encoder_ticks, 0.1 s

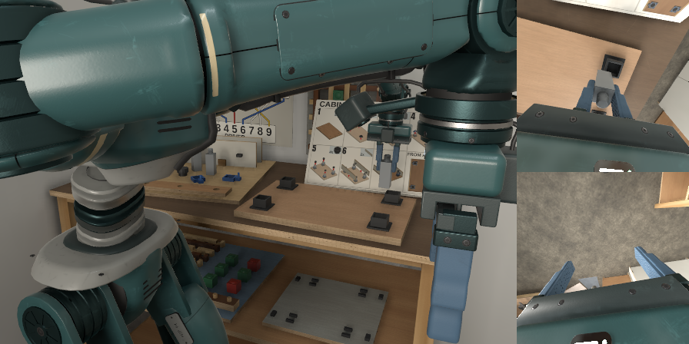R joints 100 48 -90 90 -83 98 -138, 502 -264 273, 0 0 -100, 0 100 0, 110. L joints 104 19 120 73 64 63 4, 383 613 124, -1 0 -100, 100 -7 -1, 29. Torso joints 425. Base. Camera 478 -619 462, -35 89 -29, 93 36 0
3189,2599,1022,3069,1102,3158,476,110,3236,2265,3408,2881,2774,2764,2094,29,425,0,0,2048

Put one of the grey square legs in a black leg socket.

3189,2599,1022,3069,1102,3158,475,110,3221,2268,3410,2832,2772,2780,2132,20,425,0,0,2048
